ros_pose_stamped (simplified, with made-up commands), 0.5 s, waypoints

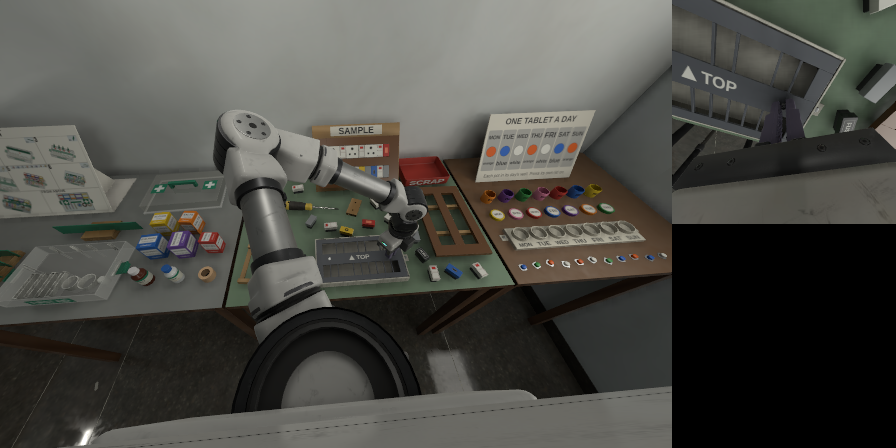R 583 -202 42, 0 1 -100, 57 -82 -1, 8. Base. Head -4 53. Camera 244 -5 649, 61 -5 -79, -8 -100 0
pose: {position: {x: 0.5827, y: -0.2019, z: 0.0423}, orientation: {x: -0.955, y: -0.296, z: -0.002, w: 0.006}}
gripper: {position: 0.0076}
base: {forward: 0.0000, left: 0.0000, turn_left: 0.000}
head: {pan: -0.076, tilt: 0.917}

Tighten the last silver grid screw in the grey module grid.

pose: {position: {x: 0.5836, y: -0.2025, z: 0.0422}, orientation: {x: -0.957, y: 0.291, z: 0.003, w: 0.002}}
gripper: {position: 0.0000}
head: {pan: -0.079, tilt: 0.917}
